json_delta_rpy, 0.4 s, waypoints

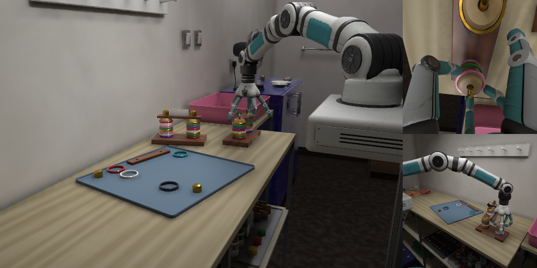R 553 -523 94, -1 1 -100, 74 -68 -1, 55, tips 0 -37 139, 100 -33 139, 21 29 137, -20 28 136, -100 -33 140. Base. Camera 36 965 443, 43 -86 -27, -89 -45 0

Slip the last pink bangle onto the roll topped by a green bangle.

{"arm": {"position": {"x": 0.0, "y": 0.0, "z": -20.0}, "rotation": {"roll": -0.1, "pitch": -0.1, "yaw": 0.0}, "grip": 0.25, "thumb": {"thumb_x": 0.0, "thumb_y": 1.7, "thumb_z": 0.0}, "index": {"index_x": 0.1, "index_y": -0.1, "index_z": -0.1}, "middle": {"middle_x": -2.0, "middle_y": -2.6, "middle_z": -1.5}, "ring": {"ring_x": 1.4, "ring_y": -1.2, "ring_z": -0.7}, "little": {"little_x": 0.1, "little_y": -0.1, "little_z": 0.1}}, "base": {"forward": 0.0, "left": 0.0, "turn_left": 0.1}}
